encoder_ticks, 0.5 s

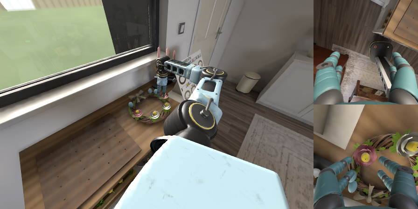R joints 112 107 -115 81 -96 85 52, 289 -656 90, 0 0 -100, -24 97 0, 59, tips 19 -38 131, 19 37 131, -19 37 131, -19 -37 131. L joints 115 81 -90 127 -71 108 -42, 345 305 283, 0 0 -100, 0 -100 0, 112, tips 19 66 131, 19 -66 131, -19 -66 131, -19 66 131. Torso joints 703. Base. Head -67 45. Camera 83 -76 586, 27 -65 -71, -92 -39 0
3323,3264,738,2969,961,3018,2640,59,19,-38,131,19,37,131,-19,37,131,-19,-37,131,3359,2971,1029,3487,1239,3275,1575,112,19,66,131,19,-66,131,-19,-66,131,-19,66,131,703,0,0,2048,1286,2563

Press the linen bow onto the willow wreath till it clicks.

3360,3287,888,3035,924,3204,2663,60,19,-38,131,19,38,131,-19,38,131,-19,-38,131,3358,2973,1028,3489,1237,3273,1574,112,19,66,131,19,-66,131,-19,-66,131,-19,66,131,705,0,0,2048,1286,2563
